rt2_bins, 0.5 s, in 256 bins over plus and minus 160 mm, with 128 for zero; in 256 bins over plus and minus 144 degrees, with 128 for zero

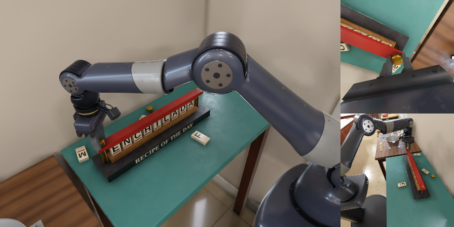R 600 342 130, 0 0 -100, -64 77 0, 29. Camera 83 506 626, 59 -52 -62, -68 -73 -3

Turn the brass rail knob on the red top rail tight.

0 128 128 129 128 128 128 159
